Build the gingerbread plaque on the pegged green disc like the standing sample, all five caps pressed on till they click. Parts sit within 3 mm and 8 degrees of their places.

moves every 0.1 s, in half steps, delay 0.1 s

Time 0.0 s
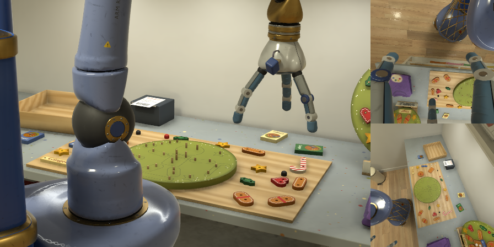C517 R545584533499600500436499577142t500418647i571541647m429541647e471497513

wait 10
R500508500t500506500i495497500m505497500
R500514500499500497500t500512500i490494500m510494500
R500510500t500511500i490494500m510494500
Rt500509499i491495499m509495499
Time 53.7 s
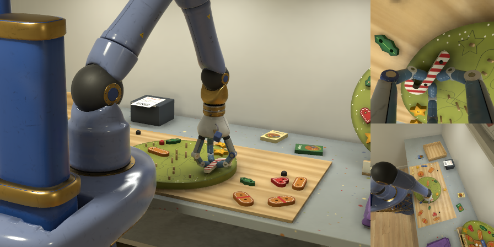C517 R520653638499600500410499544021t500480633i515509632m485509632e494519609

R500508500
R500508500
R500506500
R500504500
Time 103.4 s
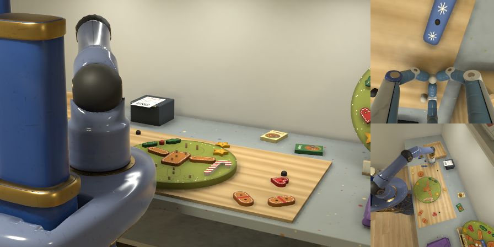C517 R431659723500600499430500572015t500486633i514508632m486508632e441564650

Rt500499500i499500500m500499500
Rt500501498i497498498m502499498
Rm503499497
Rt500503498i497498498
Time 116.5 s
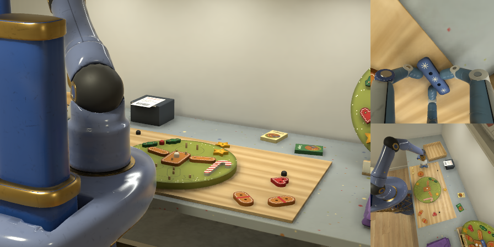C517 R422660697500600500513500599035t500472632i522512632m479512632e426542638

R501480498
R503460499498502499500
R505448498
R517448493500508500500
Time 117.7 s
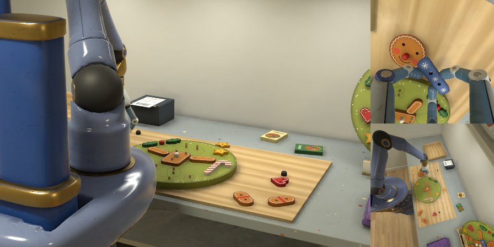C517 R452646682499600499561501579034t500473632i522512633m480511632e436525629

R601500449500552500500
R601500449498552499500
R601498449498550499500
R601498449498550499500
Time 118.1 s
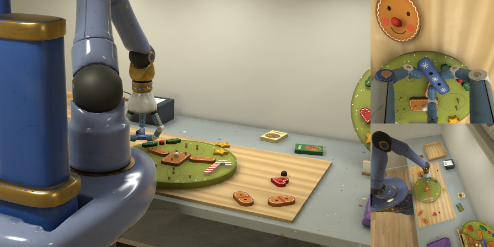C517 R473646671499600499586501551034t500473632i522512633m480511632e445521627

R599500448499550497500
R589502454499546497500
R575506461498538499500
R553510473498526499500
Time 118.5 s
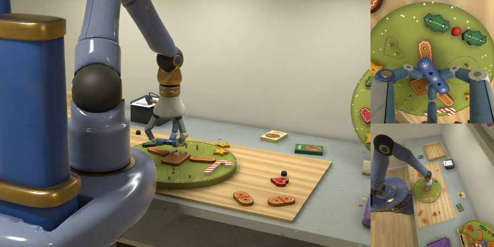C517 R492646661499600499598501519034t500473632i522512633m480511632e454520626

R533512483500516500500
R514508494501508498500
hold
R500500500
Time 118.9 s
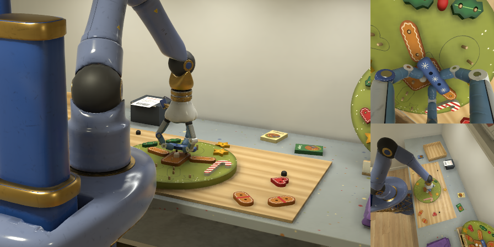C517 R498648658500600499600500508034t500473632i522512633m480511632e459522628

hold
hold
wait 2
R499500502500504500500
R500504504502506501500e496506507
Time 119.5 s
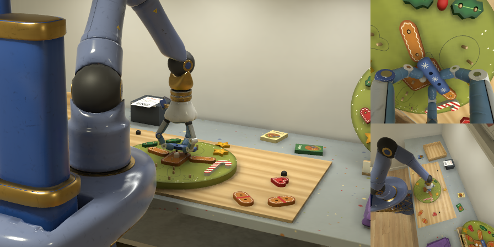C517 R498648658500600499600500508034t500473632i522512633m480511632e459522628

R500506504502506501500
R501506503
R500506500500502500500
R500506500
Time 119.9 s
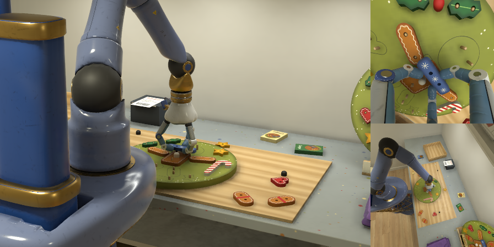C517 R498650659500600500600500504034t500473632i522512633m480511632e458523629

R500508500
R500508500
R500508500
R500508500m501500499
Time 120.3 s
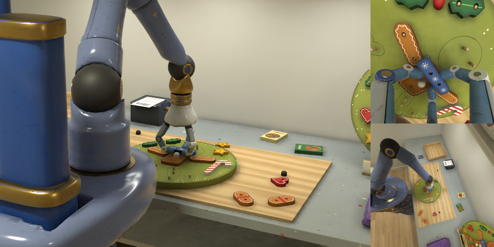C517 R498651659500600500600500504034t500473632i522512633m480511632e459524630

hold
hold
hold
Ri499499499
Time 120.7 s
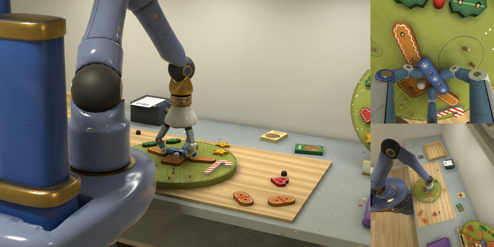C517 R498652659500600500600500504034t500473632i521512633m480511632e459524630

Rt500499500i501501499m498501500
Ri503502500m496503501
Rt500499500i503502500m496503500
Rm497502500
Rm498501500
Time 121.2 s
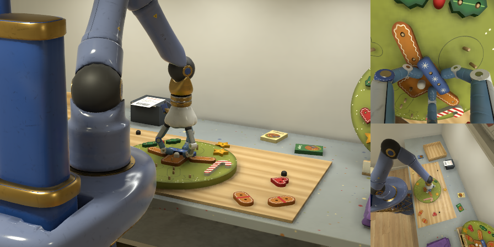C517 R498652659500600500600500504039t500472632i524514632m477513632e459524630

R501496498
R501488498
R498476499
R493466501499502502500
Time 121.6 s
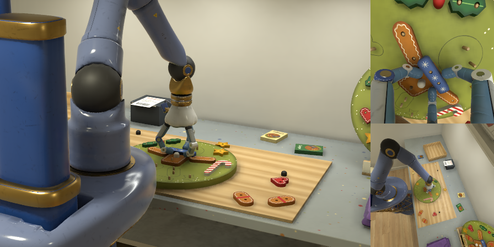C517 R498651659500600500600500504041t500471632i525514632m475514632e459524630

R493470501
R497484501
hold
hold
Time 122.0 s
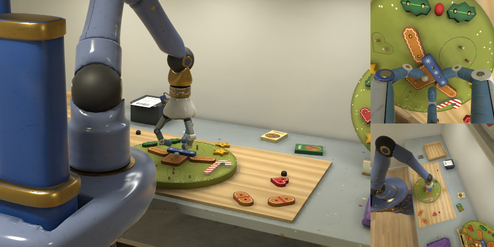C517 R497646659499600500600501503042t500471632i525514632m475514632e457521627

hold
R476496504500506500500t500506500i496498500m504497500
R449492509500512500500m508495500
R421494512501518498500i496498500m504498500
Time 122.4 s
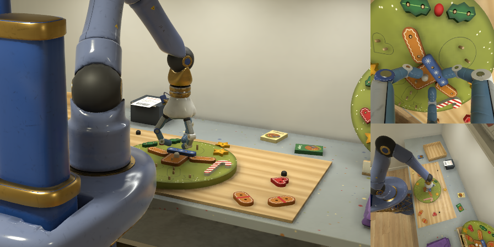C517 R496645659499600500600501501040t500473632i524514632m476514632e456520627

R405498516500524500500t500503500i496498500m504498500
R396500518500526500500i496498500m503499500
R391498518500526500500t500502500i496498500
R389498517500526500500t500499500i499499500
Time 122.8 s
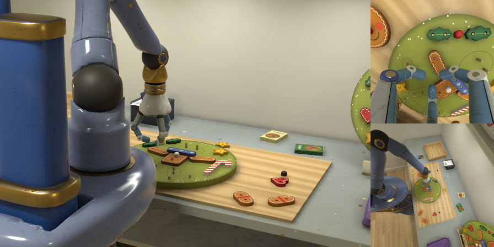C517 R477645663500600500599500485028t500478632i519511632m482511632e443519624

R389498517499526502500t500504498i494496496m507496496
R394500517501526503500t500499500i499499500m501499500
R399502515502526501500t500504498i494497497m505497497e434514481
R416508512500520500500t500500501i502501502m497502502e442518487
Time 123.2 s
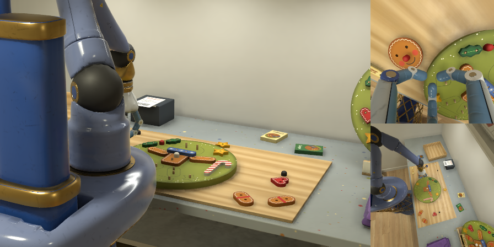C517 R454644666499600500594500467019t500480631i515509631m486508631e428520621

R437514511500516500500e460518496
R463518507e479516503
R483516503501504503500t500500501e490512506
R496510500e499506506
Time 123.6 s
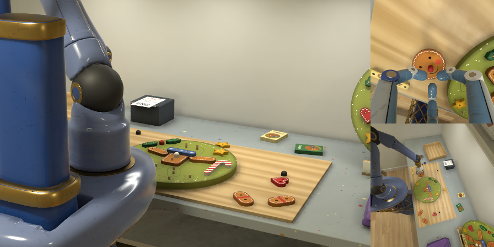C517 R440647669500600499590500456022t500481632i516509632m484510632e418524619

Re503500504
R500500500500500500500
hold
hold
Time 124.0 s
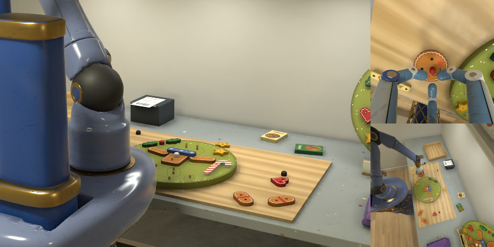C517 R439648669499600500589501455022t500481633i516509632m483510632e418525620

hold
R503510499500502500500
R501522498500506500500
R500530500
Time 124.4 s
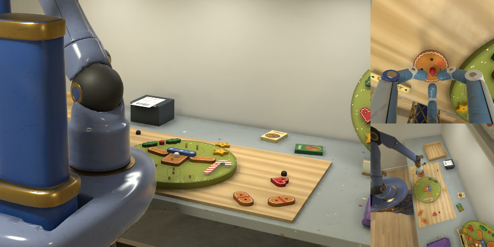C517 R440650669499600500589500454022t500481633i516509632m483510632e418525620

R500532500500504500500
R500528500
R501520498
R500510500500500500500
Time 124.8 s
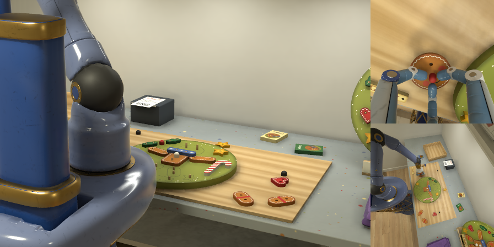C517 R440656669499600499588500452022t500481633i516509632m483510632e418529624

hold
R500500500
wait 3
Rt500505500i496498500m504497500
hold
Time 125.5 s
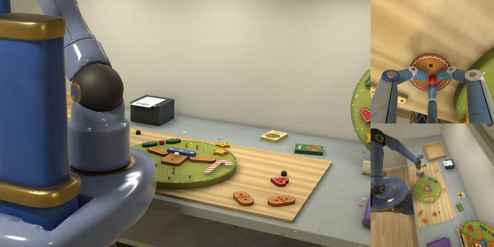C517 R440657669499600499588500452022t500481633i516509632m483510632e418530625

Rt500505500i496498500m504497500
Rt500504500i496497500m504498500
Rt500504500i498499500m504498500
Rt500500499i498499499m502499499
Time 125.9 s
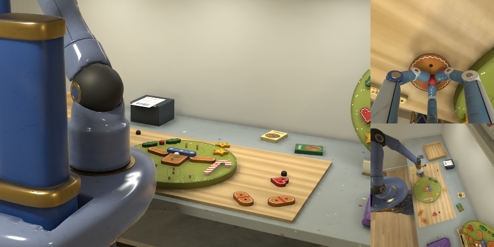C517 R440657669499600499588500452012t500487633i512507633m488507633e418530625

Rt500502497i496497496m504498496
Rt500503496i494497495m505497495
Rt500503497i495497496
Rt500503498m504498497
R500494500m504498498
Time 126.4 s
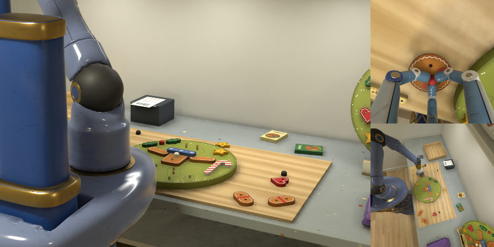C517 R440657668499600499588500452011t500487632i512507632m489506632e418530625

R500486500
R501470498
R503454499
R513448502500508500500
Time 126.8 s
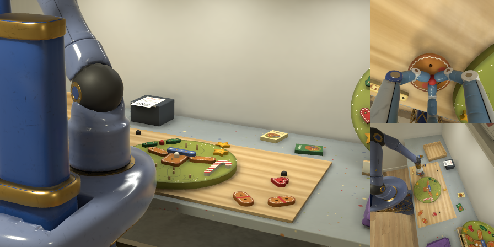C517 R440654668499600499588500452011t500487632i512507632m488506632e418528623

R532452502500518500500
R558464504498532499500
R582482505498548499500
R602494505500558500500
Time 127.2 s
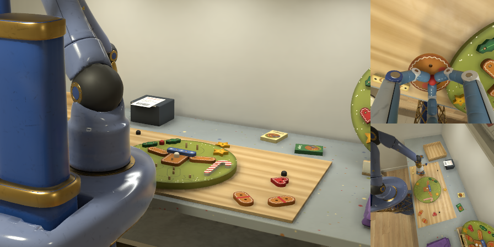C517 R446644669499600500581500441011t500487632i512507632m488506632e420523619

R613500506500564500500
R615500505500566500500
R615500505499566497500
R615500505499566497500e539534543
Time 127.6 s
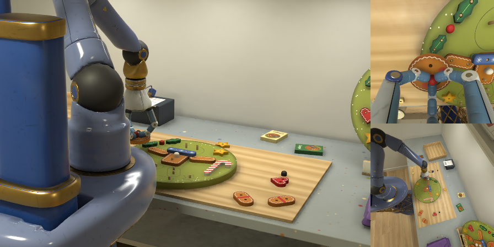C517 R469644670499600499547500412011t500487632i512507632m488506632e428526627

R617500506501566498500e542538545
R610500507501564498500
R598502505501556498500
R577506502501544498500
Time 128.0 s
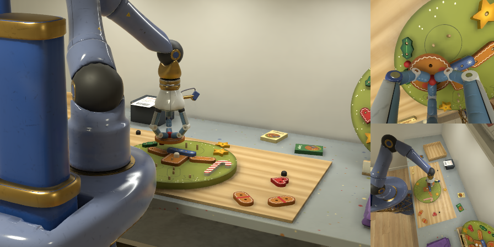C517 R493644671499600499500499400011t500487632i512507632m488506632e438534636

R550512502501528498500
R526512502501516498500
hold
R503500499t500503499m504497497
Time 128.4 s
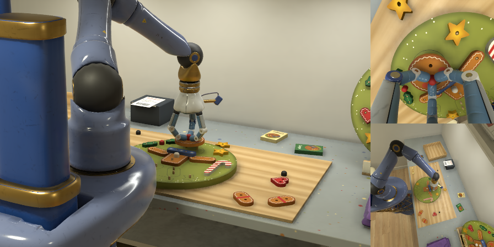C517 R505646672500600499477499403011t500487632i512507632m488506632e445539641

hold
hold
hold
hold
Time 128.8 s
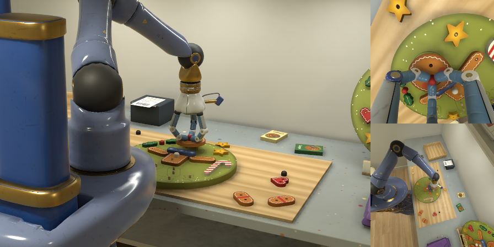C517 R505646672500600499476499403011t500486632i512507632m488506632e445539641

R499502502502500501500
R500504504502502501500
R501506503
R500506500
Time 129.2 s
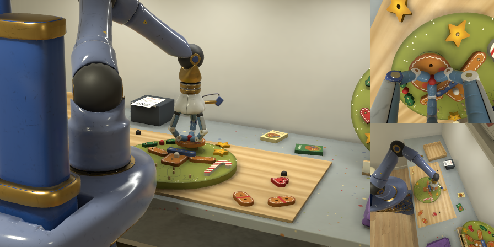C517 R505647672500600500475500403011t500487632i512507632m488506632e445539641

R500508500
R500508500
R500508500
R501508498
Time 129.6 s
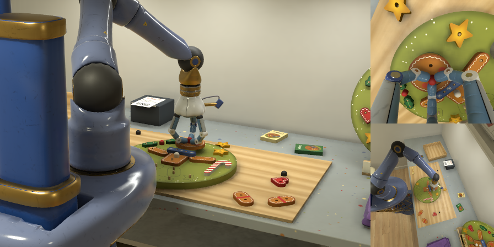C517 R505649673500600500475500403011t500487632i512507632m488506632e445540642

R501510498
R500500500
hold
R500494500
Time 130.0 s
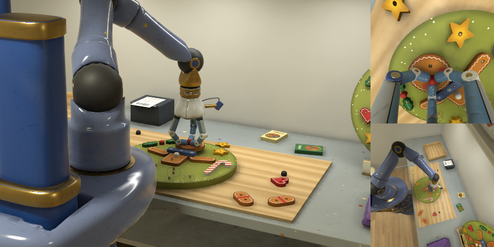C517 R505649672500600500475500403011t500487632i512506631m488506632e445540642

hold
Rt500503498i496498498
hold
Rt500502499i497499499m503497498
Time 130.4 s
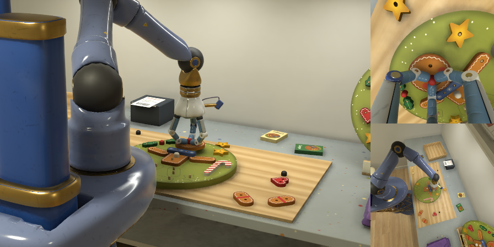C517 R505649672500600500475500403011t500487632i512506632m488506632e446540642

Ri498499499m503498498
hold
hold
R500486500
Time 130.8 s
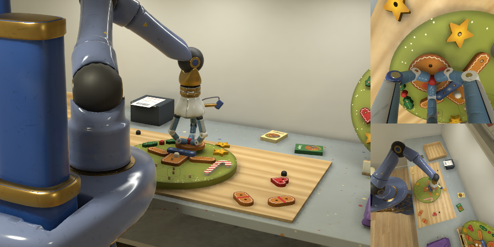C517 R505649672500600500475500403011t500486632i512507632m488506632e446540642

R500472500
R501478498
hold
R502498501499500502500
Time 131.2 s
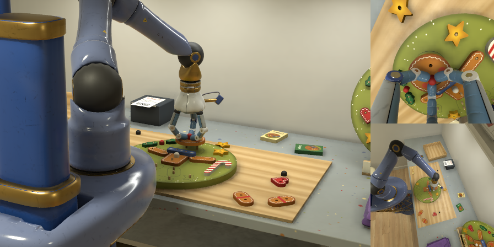C517 R505645672500600500475500403011t500486632i512507632m488506632e445538640

hold
R500500500
hold
hold
